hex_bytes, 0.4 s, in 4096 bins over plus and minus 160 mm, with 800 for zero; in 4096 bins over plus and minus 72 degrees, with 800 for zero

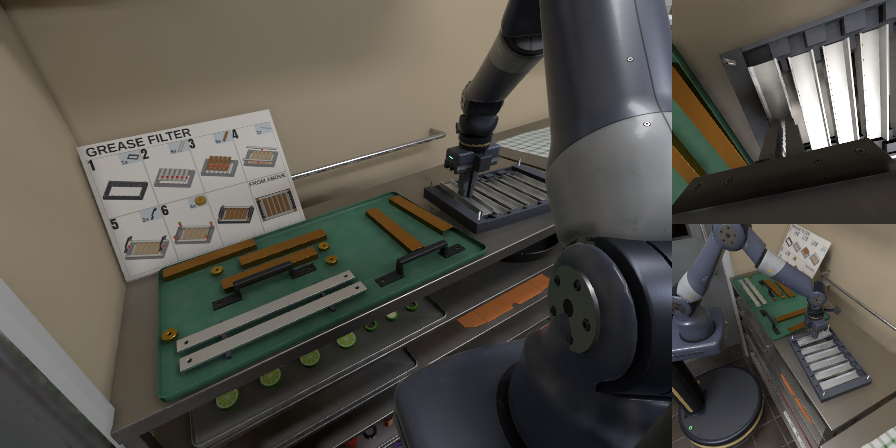R 282 372 698, -2 100 6, 95 0 32, 7. Base. Camera 417, -5 52 85, 99 10 0

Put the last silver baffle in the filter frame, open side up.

7E48028AD8067FC800E66800800800
